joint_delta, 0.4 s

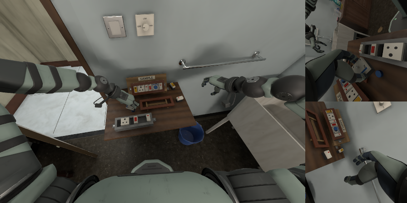R joints 170 80 27 127 50 6 -78, 475 -314 1041, 31 -8 -95, 85 48 23, 49, tips 13 9 105, 20 69 105, 5 70 105, -9 33 55. L joints 140 24 18 112 -10 -30 -114, 455 102 955, 31 -7 -95, 37 93 4, 40, tips 13 -13 104, 20 -66 105, 5 -66 105, -9 -36 47. Torso joints 708. Base. Head -3 54. Camera 127 -5 1432, 59 -3 -81, -5 -100 0

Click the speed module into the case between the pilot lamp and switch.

R501501500500500500500501t500500500i500501499m500500500r500500500 L503369530454512354348485t501480496i499510498m500511497r500500500
